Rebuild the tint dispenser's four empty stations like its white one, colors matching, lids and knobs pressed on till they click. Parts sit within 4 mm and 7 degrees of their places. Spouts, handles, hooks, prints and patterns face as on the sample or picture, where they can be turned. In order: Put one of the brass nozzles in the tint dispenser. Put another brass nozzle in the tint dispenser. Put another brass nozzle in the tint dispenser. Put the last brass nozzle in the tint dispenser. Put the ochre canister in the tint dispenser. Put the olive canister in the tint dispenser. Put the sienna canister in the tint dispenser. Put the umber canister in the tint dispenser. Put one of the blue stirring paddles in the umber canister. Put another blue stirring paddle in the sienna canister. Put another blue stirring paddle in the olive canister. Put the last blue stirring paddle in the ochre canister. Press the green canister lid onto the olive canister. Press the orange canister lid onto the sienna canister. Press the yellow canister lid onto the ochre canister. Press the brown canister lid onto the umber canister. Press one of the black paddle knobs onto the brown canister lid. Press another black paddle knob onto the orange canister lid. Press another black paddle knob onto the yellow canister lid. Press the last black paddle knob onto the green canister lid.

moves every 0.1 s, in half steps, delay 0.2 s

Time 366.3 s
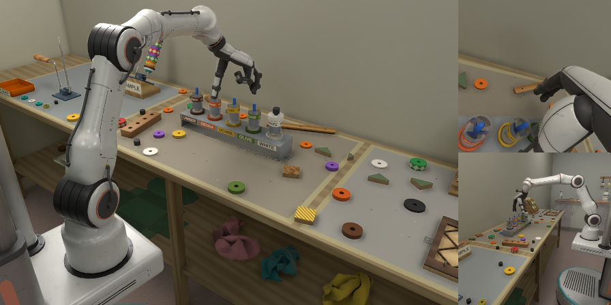C530 R505630586501600501591499542136t521485675i533647678m508642679r486557593l470556584e433561474

hold
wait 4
R500482477500504500500t500505501i500499500m500498500
R501468453500510500500t500513502i500494501m500493500
R501470425500510500500t500517501i500488500m500487500
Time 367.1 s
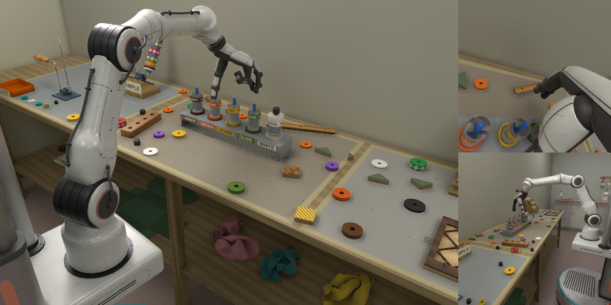C530 R505630586501600501591499542136t521484675i534648677m509649678r486557593l470556584e433561474

R500488402498508501500t500514500i500487500m500487500
R502500391498508501500t500511500i500488500m500487500
R500506389500508500500t499512500i500488500m500487500
R500512392498506501500t500515500i500487500m500488500
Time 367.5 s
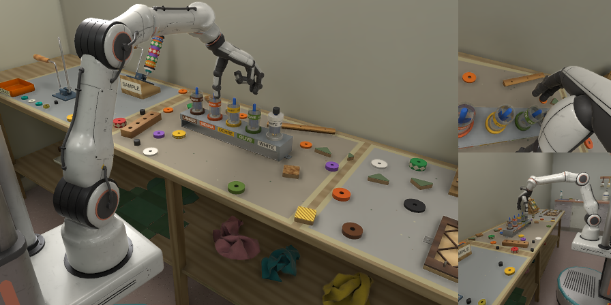C530 R505625572501600501593499536114t522502677i534636678m509637678r486557593l470556584e428556462

R500514389498506501500t500513500i500488500m500488500
R502518391497506500500t500510500i500487500m500488500
R500520392497506500500t500502500i500494500m500489500
R498526396498506501500t500501500i500495500m500495500
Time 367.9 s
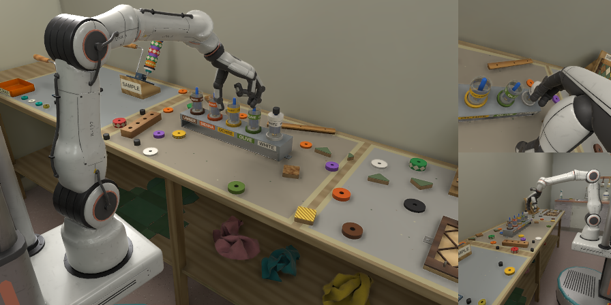C530 R505628548501600502595499531083t522517677i534621678m509622678r486557593l470556584e421551445

R501532396498506501500t500502500i500496500m500496500
R502540401497508500500t500502500i500498500m500499500
R500548405497508500500t500501500i500499500m500498500
R501560412497508500500t500502500i500499500
